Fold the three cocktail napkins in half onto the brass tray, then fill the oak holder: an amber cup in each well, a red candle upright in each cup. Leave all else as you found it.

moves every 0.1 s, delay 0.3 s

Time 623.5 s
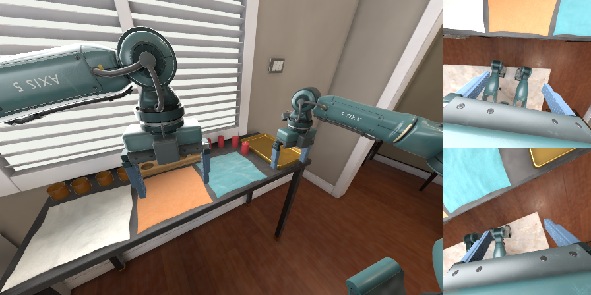C529 R558576356500600500595500532110e610535303 L477554307500600499595501532110e409514279 E481530

hold
E510502
E535506
E568512
E597517
E612519
E606518
E582514
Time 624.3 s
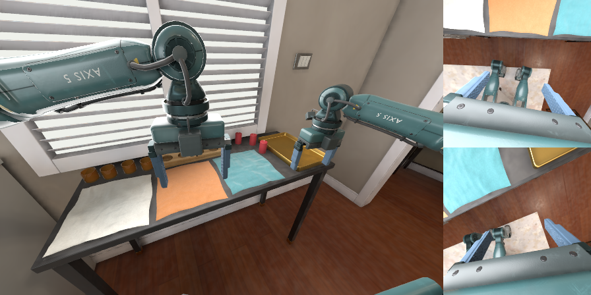C532 R592575334500600500600500504110e626534269 L500553311499600499600501503110e427513303 E498533

hold
hold
hold
hold
hold
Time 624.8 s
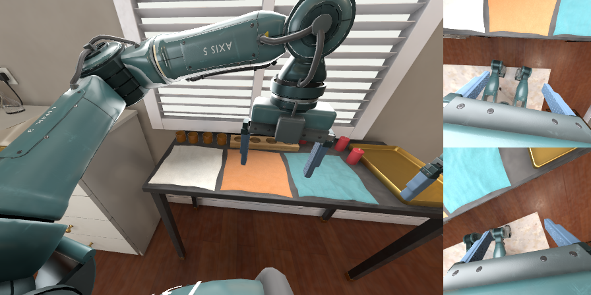C535 R622574298500600500595500470110e632533225 L527552306499600500595501470110e456512323 E518536

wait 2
E495502
E476509
E445521
E411534
E383544
E368550
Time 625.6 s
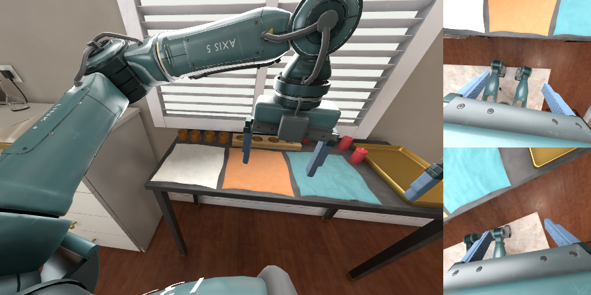C537 R616573308500600500597500477110e632532235 L521551308499600500597501477110e449511320 E513538

E368550
E383544
E412534
E447520
hold
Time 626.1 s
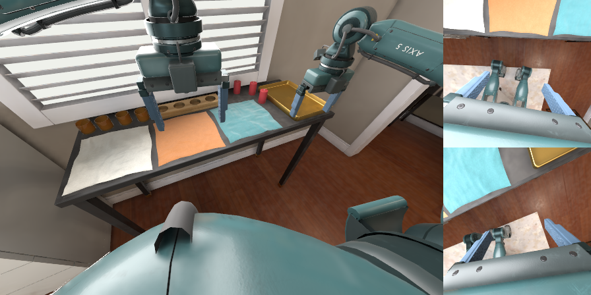C551 R545569365500600500591500541110e602527318 L469547308500600499591501541110e405507273 E476552

hold
hold
hold
hold
hold
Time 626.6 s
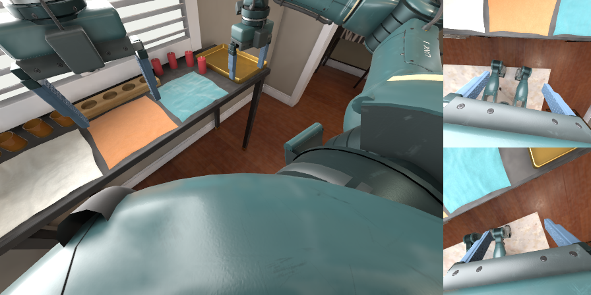C555 R520568372500600500582500557110e584526336 L456545302500600499582501557110e399506256 E465556

E503498
E521489
E551474
E584457
E605446
E608445
E590454
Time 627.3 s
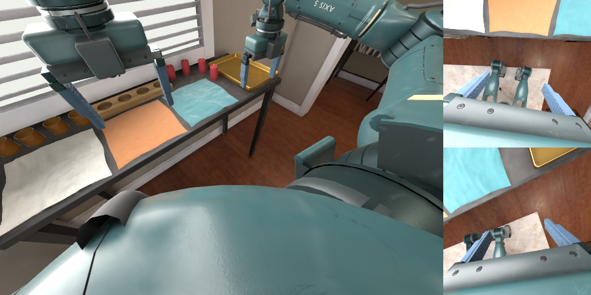C548 R551569363500600500593500537110e605528313 L472547309500600499593501537110e406508277 E478549

E557471
hold
hold
hold
hold
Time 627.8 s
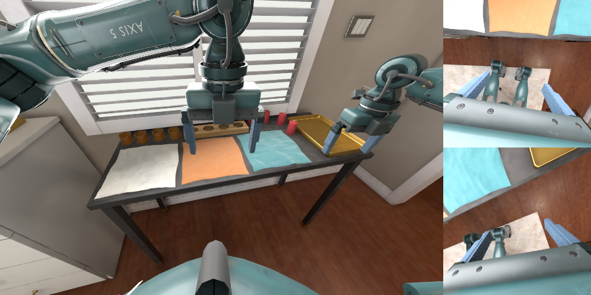C537 R594573333500600500600500501110e627532267 L502551311499600500600501501110e429511306 E499538

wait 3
B506504504
B515511510
B525519516
B534525522
B540530527
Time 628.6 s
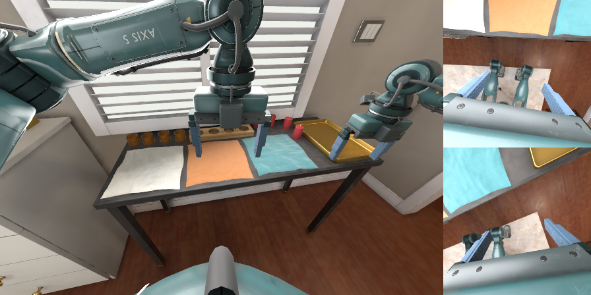C537 R595573332499600500600501500110e626532268 L503551311499600500600501500110e428511308 E500538

B544533529
B545534529
B542532528
B537528525
B531523521
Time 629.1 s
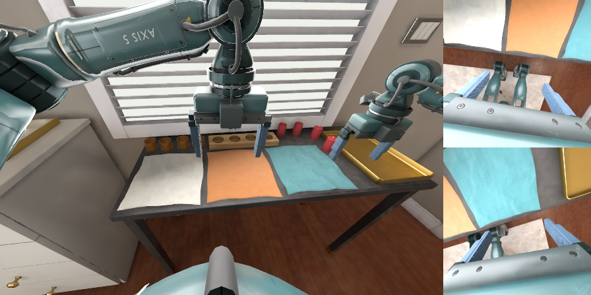C537 R595573332500600500600500500110e625532269 L503551311499600500600501500110e427511308 E500538

B522517515
B512509508
hold
hold
hold
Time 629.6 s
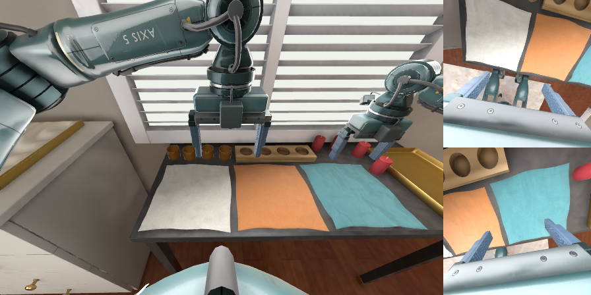C537 R596573332500600499600500500110e628532265 L503551311500600499600500500110e430511306 E500538

hold
hold
hold
R492500501500500500497 L497502499500500500496
R483501503500500500494 L493504497500500500493
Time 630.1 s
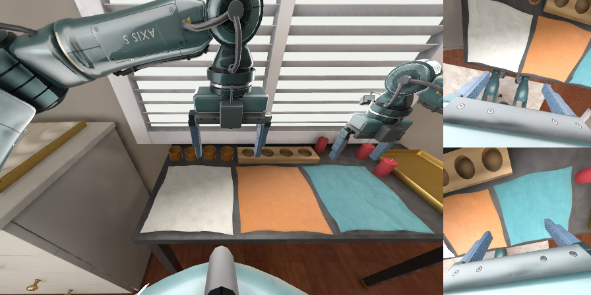C537 R595573332500600500600500500110e628532265 L503551311499600500600501500110e430511306 E500538

R476501504 L490506496
R472501505500500500497 L489507495500500500497
R468501505 L488508494
R466501506500500500497 L486508494500500500496
R463501506 L484508493
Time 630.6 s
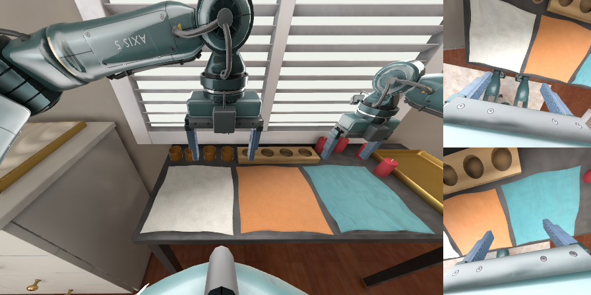C537 R586573333500600500600500500101e625531270 L499553310499600500600501500100e426513306 E500538

R460501507500500500497e483492523 L483509493500500500496
R457501507 L483510493
R456501508500500500496 L483510493500500500497
R454502508 L483511492
R453501508 L484511493500500500496
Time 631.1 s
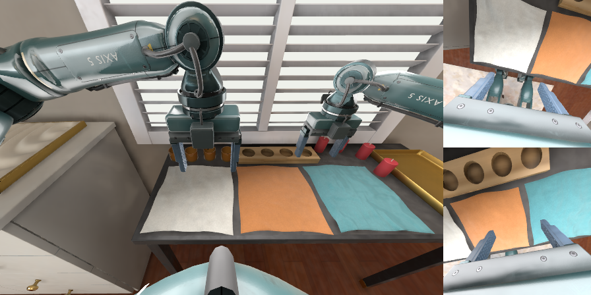C537 R566574337500600500600500500095e617528283 L491558306500600500600500500092e417516305 E500538

R452501507 L484511493
R453502507501500500494e467493524 L485512493500500500497
R453502508 L486512494
R453502508500500501497 L487512495500500500496
R454503507500500501500 L490512496
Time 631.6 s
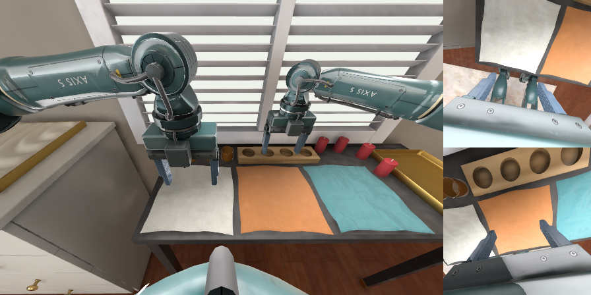C537 R538575342501600500600499500085e601525297 L481565302500600500600500500082e408520302 E500538

R455503507501500500497 L492512496500500500497
R457502506 L494511497e493504497
R459502506500500500497 L496511498500500500497e495503498
R461503505 L498512499e497504499
R464503505500500501497 L499513500499500500497
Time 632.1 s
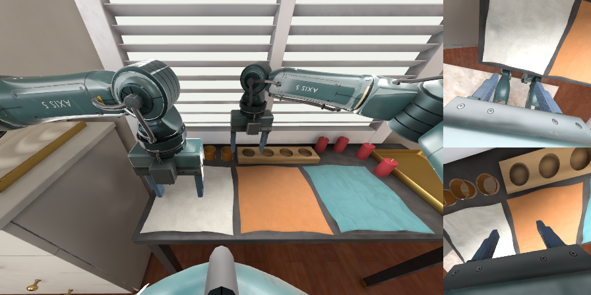C537 R513576345501600500600499500076e581525307 L477571300500600500600500500072e402524300 E500538

R468503504 L500514501
R471503503501500500497 L501515500500500500500
R475504502 L501516500
R479504501500500500497 L500516500500500500495
R482506501 L500517500
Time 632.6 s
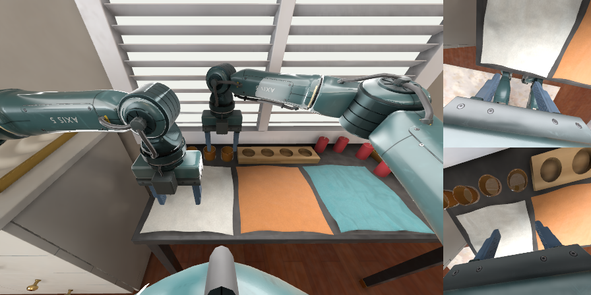C537 R495578347500600500600500500070e563526311 L476579300500600500600500500069e401527300 E500538

R484509500500500500496 L500517500500500500497
R485513500 L500517500
R486516500500500501497 L500516500500500500497
R487518500 L500515500
R487520500501500500497 L500515500
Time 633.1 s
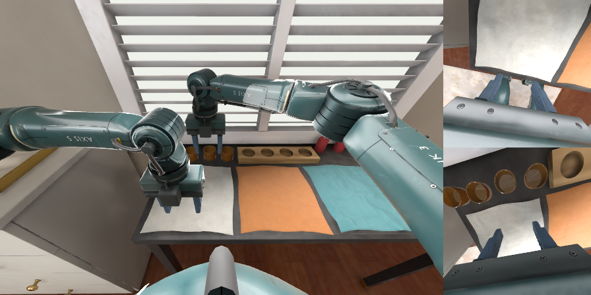C537 R486583348500600500600500500060e553528312 L476588300500600500600500500058e401532301 E500538

R488520501 L500514500
R489521500500500500496 L500513500500500500495
R492519500 L500511500
R492516500500499500497 L500509500500500499497
R494512500 L500507500
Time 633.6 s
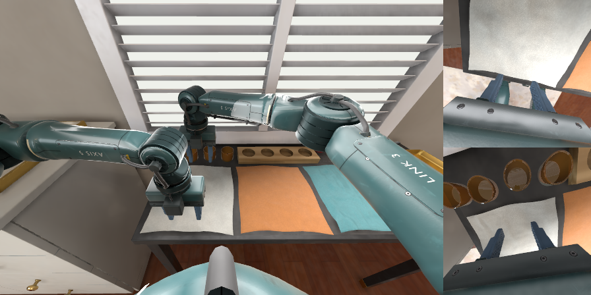C537 R480594348500600500600500499053e546534312 L476596300499600500600501500053e401537302 E500538

R496509499500500500500 L500505500
R499505500
hold
hold
hold
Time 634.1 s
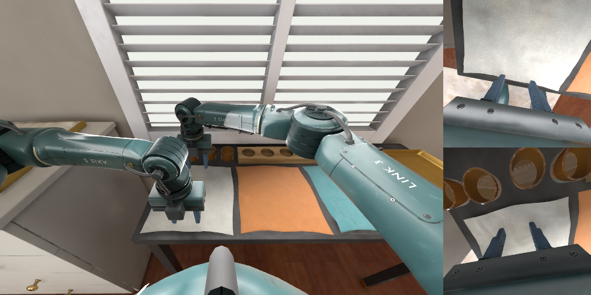C537 R478599348500600500600500500050e543537311 L476598300500600500600500500050e401539302 E500538

R499503500 L500503500
R499506500 L499506500
R499508500 L499509501e501501500
R499509500 L499510501
R499510500 L499510500
R499511500 L499510500
R499508500 L499507500
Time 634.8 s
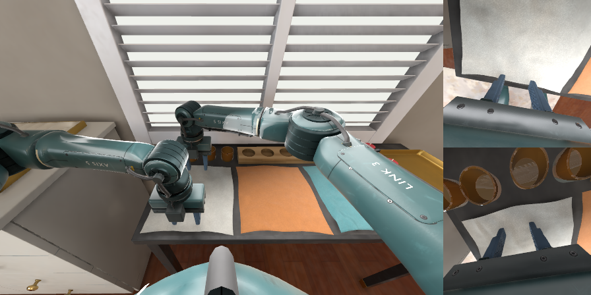C537 R477602348500600500600500500050e542539311 L476602300500600500600500500050e401540302 E500538

R499505500 L500505501
R499503500 L500503500
hold
L500500500
hold
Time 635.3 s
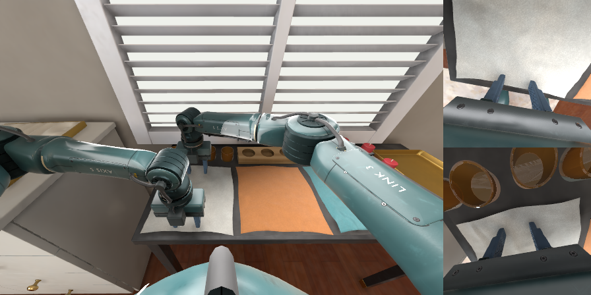C537 R477606348500600500600500500050e542541311 L476606300500600500600500500050e401542301 E500538

hold
hold
R501503500 L500503500
R501505500 L500505500
R500504500 L500504500
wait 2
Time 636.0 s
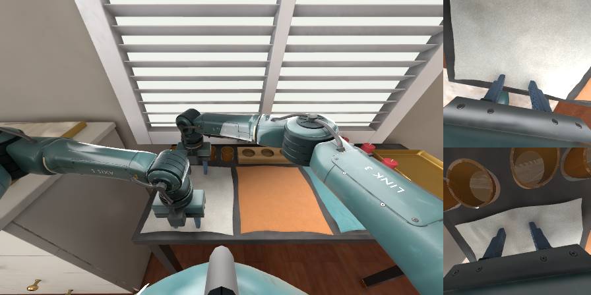C537 R477607348500600500600500500050e542542311 L476607300500600500600500500050e401543301 E500538

hold
R500501500 L500501500
R500502500 L500502500
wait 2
R500501500500500500496 L500500500500500500496
hold
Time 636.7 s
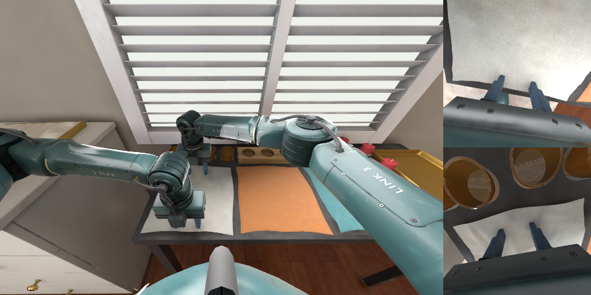C537 R477608348500600500600500500050e542542311 L476608300500600500600500500050e401543301 E500538

L500501500
hold
hold
R501502500500500500496 L500501500500500500496
hold
hold
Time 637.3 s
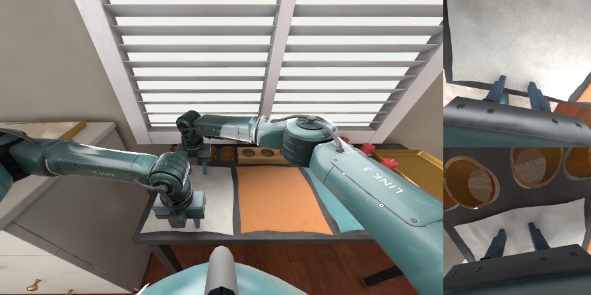C537 R477608348500600500600500500043e542542311 L476608300500600500600500500043e401543302 E500538

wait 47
R500502500500500500496 L501501500500500500496
hold
R500502500500500500497
L500501500500499499497
hold
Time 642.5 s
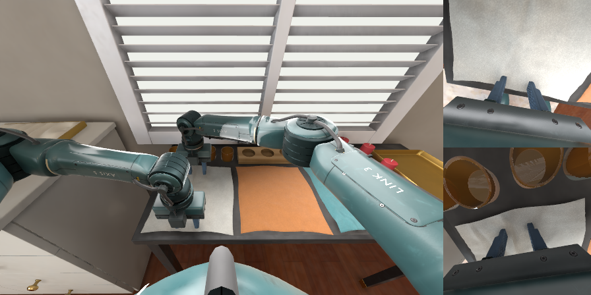C537 R477608348500600500600500500039e542542311 L476608300499600500600501499039e401543302 E500538

L500501500500500500500
R500502500500500500497 L500501500500500500497
hold
R500502500500500500496 L500501500500500500496
hold
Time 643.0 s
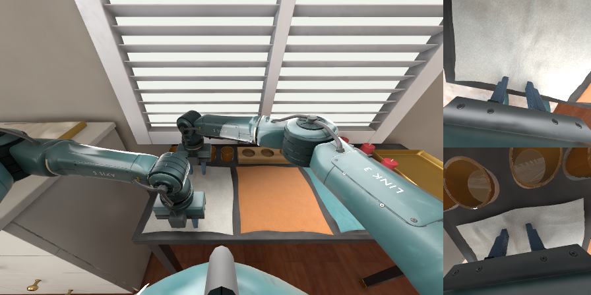C537 R477608348500600500600500500034e542542311 L476608300500600500600500500033e401543302 E500538

R500502500500500500497
hold
R500502500500500500497 L500501500500500499496
hold
L500501500500500500497
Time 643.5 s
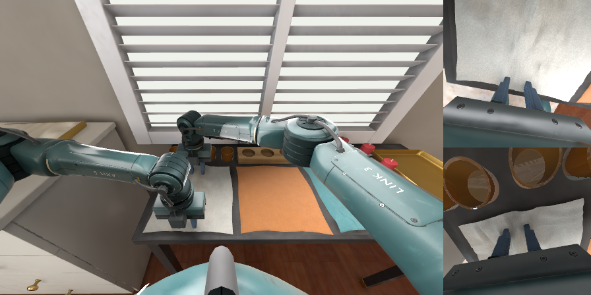C537 R477608348500600500600500500028e542542311 L476608300499600500600501500030e401543302 E500538

L500501500500500500490
hold
R499502500500499500496 L500501501500500500505
hold
R499502500500500500497
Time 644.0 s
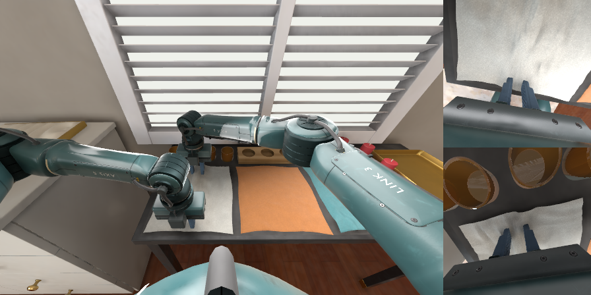C537 R477608348500600500600500499026e542542312 L476608300500600500600500500016e401543302 E500538

hold
hold
R500502500500500500497 L500501500500500500497
hold
L500501500500500500497
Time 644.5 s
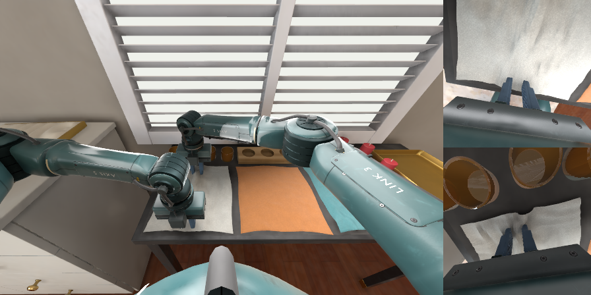C537 R477608348500600500600500500020e542542311 L476608300500600500600500500021e401543302 E500538

hold
R500502500500500500496 L500501501500500500497
hold
R500502500500500500497
hold
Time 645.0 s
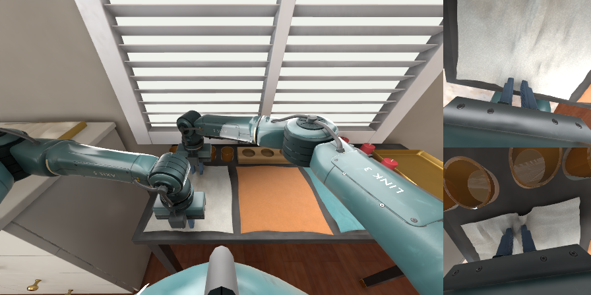C537 R477608348500600500600500500014e542542311 L476608300500600500600500500013e401543302 E500538

R500502500500499500497 L500501500500500499497
L500501500500500499506
L500501500500500500500
hold
hold
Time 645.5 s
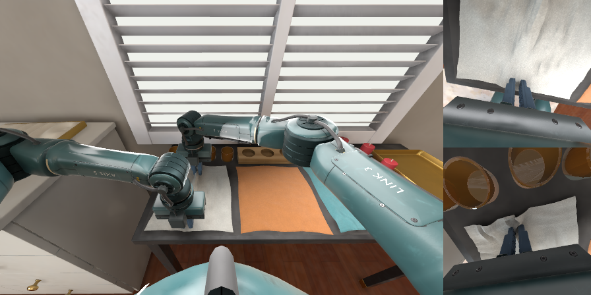C537 R477608348500600500600500500008e542542312 L475608300500600500600500500009e401543301 E500538

L501501500500500500497
R499502500500500500497
L500501501500500500505
hold
R500502500500500500505
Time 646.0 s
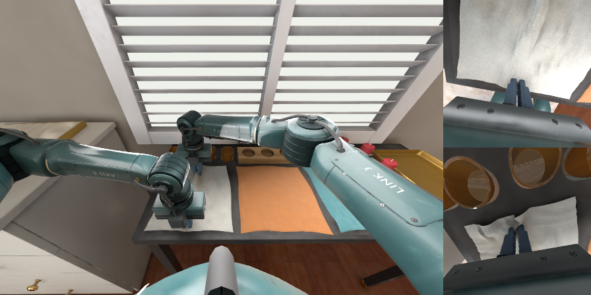C537 R477608348500600500600500500004e542542312 L476608300500600500600500500002e401543302 E500538

R500502500500500500495 L500501500500500500495
hold
hold
hold
hold
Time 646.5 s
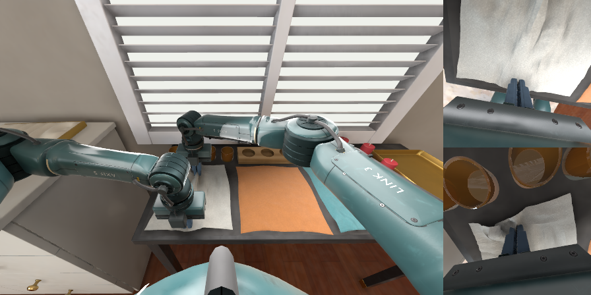C537 R477608348500600500600500499002e542542312 L476608300500600500600500500000e401543302 E500538

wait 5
L500497501
L500493501
L501491501
L501492502500500500517
L500495503
L500498503500500500531
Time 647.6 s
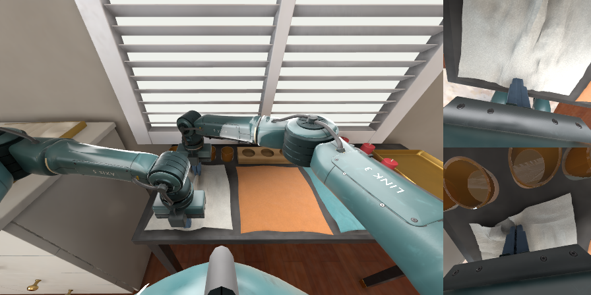C537 R477608348500600500600500499002e542542312 L476605300500600500600500500000e401542302 E500538

L500499503
L501500503500500500530
L501500504
L500500504500500500529
L500500503
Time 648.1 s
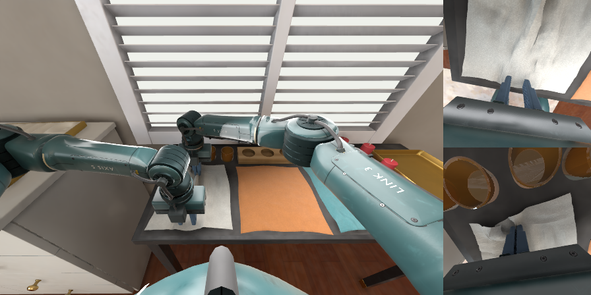C537 R477608348500600500600500499002e542542312 L476604302500600500600500500039e401541302 E500538

L500500502
L500502502
L500504501
L500506501
L500507501
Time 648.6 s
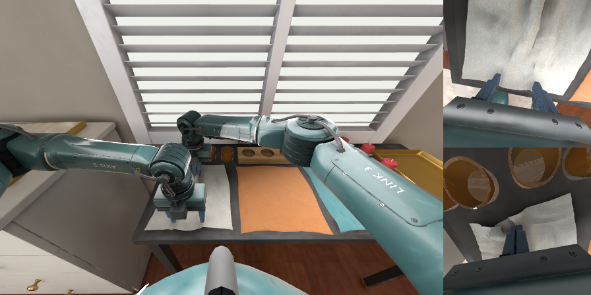C537 R477608348500600500600500499002e542542312 L476604303500600500600500500068e401541302 E500538

L500506500
L500506500
L500505500
L500504500
hold
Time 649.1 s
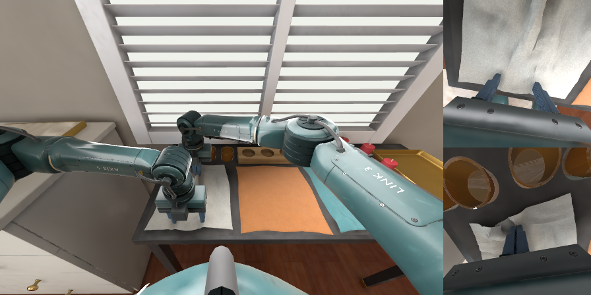C537 R477608348500600500600500499002e542542312 L476607303500600500600500500068e402543302 E500538

hold
L500502500499500499495
hold
hold
L501502500500500500497
hold
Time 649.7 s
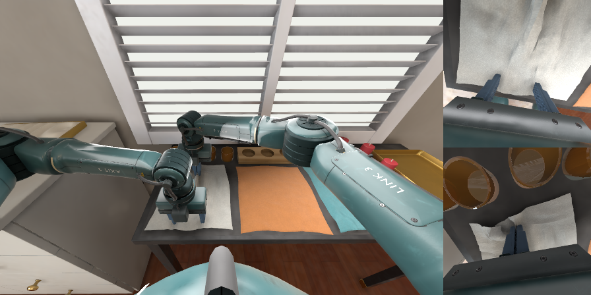C537 R477608348500600500600500499002e542542312 L476608303500600500600500500063e401543302 E500538

hold
L501502500500500499497
hold
L500502500500500499497
hold
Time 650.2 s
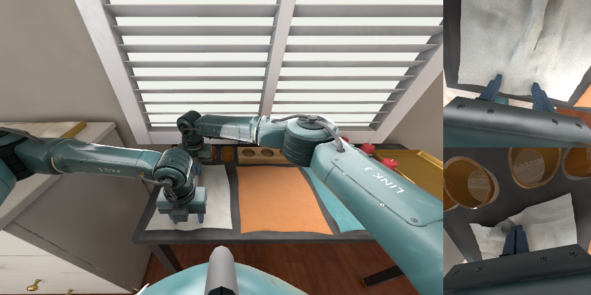C537 R477608348500600500600500499002e542542312 L476608303499600500600501500058e402543302 E500538

hold
L501502500500500500496
hold
hold
L501502501500500499494
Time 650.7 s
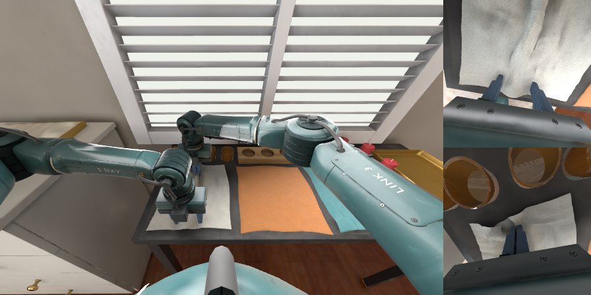C537 R477608348500600500600500499002e542542312 L476608303499600500600501500052e402543302 E500538

hold
hold
hold
L500502500500500499494
hold
hold
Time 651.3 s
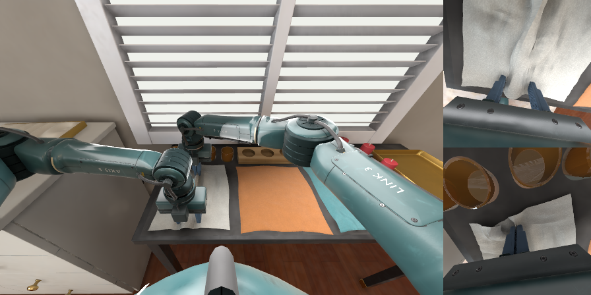C537 R477608348500600500600500499002e542542312 L476608303499600500600501500046e402543302 E500538

L501502501
L501502501500500500494
hold
hold
hold
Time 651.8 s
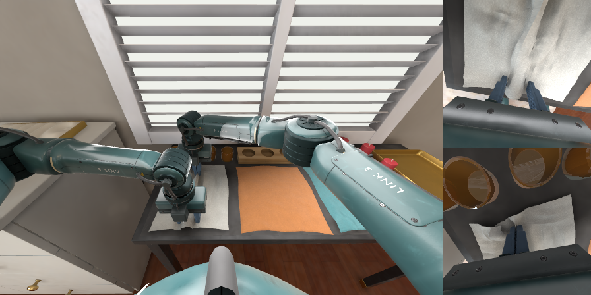C537 R477608348500600500600500499002e542542312 L476608304499600500600501500035e402543302 E500538

L500502500500500499494
hold
hold
L501502500
L501502500500500500494
hold
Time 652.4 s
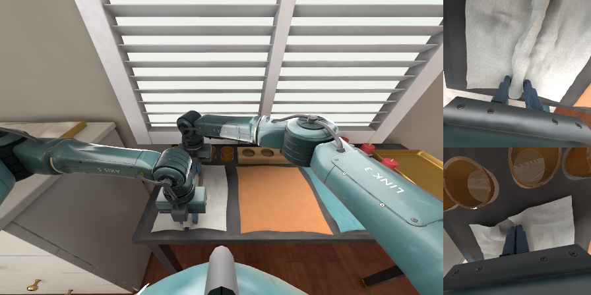C537 R477608348500600500600500499002e542542312 L476608304500600500600500500029e401543302 E500538

hold
hold
L500502501500500499494
hold
L500502500500500500497
hold
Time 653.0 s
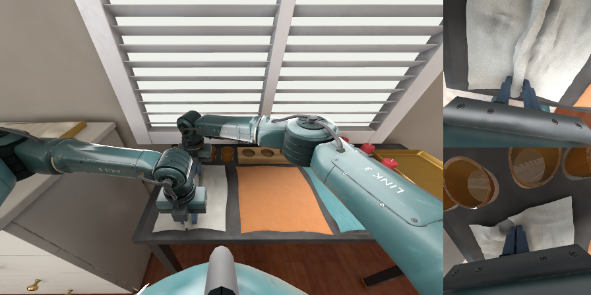C537 R477608348500600500600500499002e542542312 L476608304500600500600500500018e402543302 E500538

hold
L501502500500500499496
hold
L500502501
L500502501500500500495
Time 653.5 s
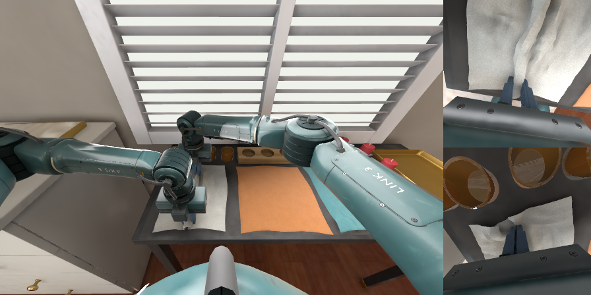C537 R477608348500600500600500499002e542542312 L476608304500600500600500500013e402543302 E500538

hold
L500502501500499500494
L500502500499499500494
L500503500499500500495
L500503501500500500495
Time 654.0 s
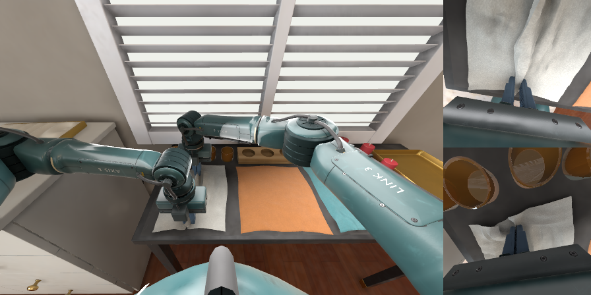C537 R477608348500600500600500499002e542542312 L476608304500600501600500500010e402543302 E500538

L499503501500500500495
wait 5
R499500500 L500501501
R499498500 L500499501
R500495500 L500496501
R500492500 L500493500
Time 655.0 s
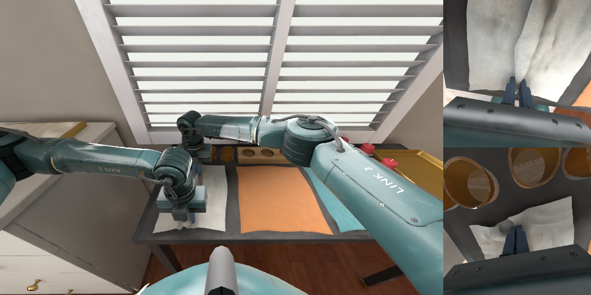C537 R477608348500600500600500499002e542542312 L476607304500600500600500500009e402543302 E500538

R500492500 L500492500
R500492500 L499491500
R500491500 L499490500
R500489500 L500490500
R500488500 L500489500
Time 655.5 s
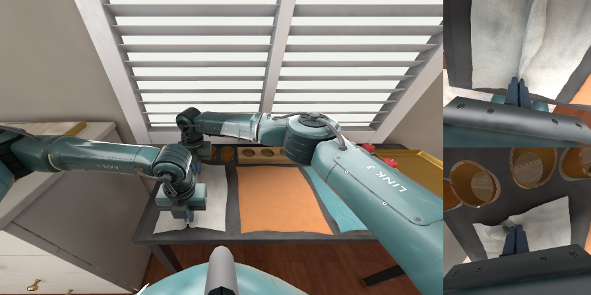C537 R477604348500600500600500500002e542540311 L476604304500600500600500500002e401542302 E500538

R500487500 L500487500
R500485500 L501484500e501488500
R500482500 L501482500
R500480500 L500480500
R501479500 L500479500
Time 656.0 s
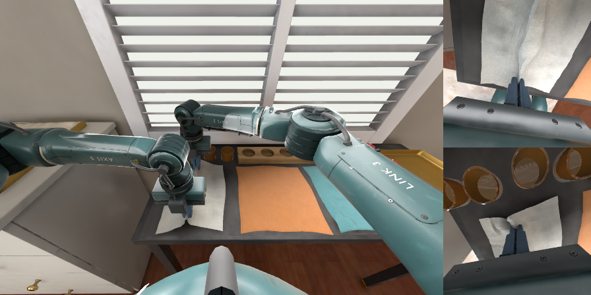C537 R477597348500600500600500500002e543537311 L476597304500600500600500500002e401537302 E500538

R501478500 L501478500
R501478500 L501478500
R500478500 L500478500
R500479500 L500479500
R500479500 L501480500
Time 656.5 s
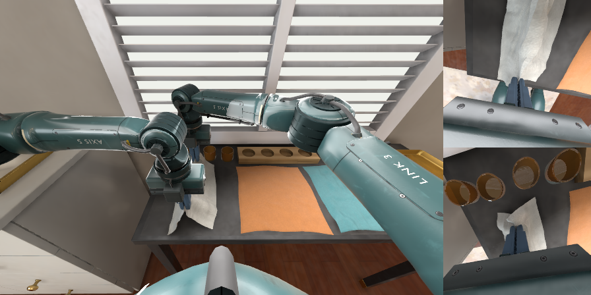C537 R477585348500600500600500500002e543531311 L477585304500600500600500500002e401531301 E500538

R501481500 L501481500
R501483500 L500484500
R500486500 L500486500
R500489500 L500489500
R500493500 L501493500
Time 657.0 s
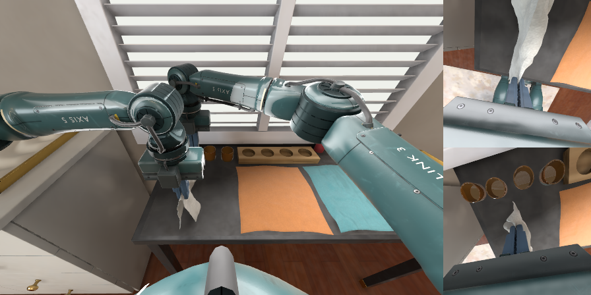C537 R477575348500600500600500500002e543526310 L477575304500600500600500500002e402526301 E500538

R500497500 L501497500
R500499500 L500499500
hold
hold
hold
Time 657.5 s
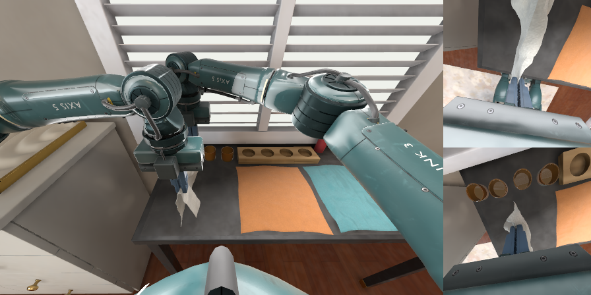C537 R477571348500600500600500500002e542524309 L477571304500600500600500500002e402525300 E500538

hold
hold
R501497502 L501497501
R502493503 L502493503
R503490505 L504490504e504491500
